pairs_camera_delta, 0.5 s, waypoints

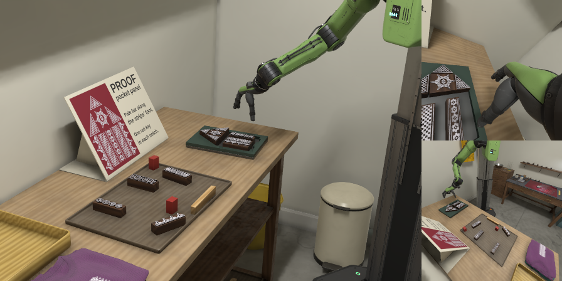R 130 -111 2213, -10 88 46, -47 -45 76, 96, tips 15 -12 123, 24 104 125, 7 106 125, -10 41 66. Base. Camera 854, 3 -92 -39

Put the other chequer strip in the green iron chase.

position x=+2 y=-1 z=+2 rotation rx=+0.5 ry=-3.3 rz=-1.8 thumb thumb_x=+0 thumb_y=+0 thumb_z=+0 index index_x=+0 index_y=+1 index_z=+0 middle middle_x=+0 middle_y=+0 middle_z=+0 ring ring_x=+0 ring_y=+0 ring_z=+0 | base forward=+0 left=+0 turn_left=+0.0
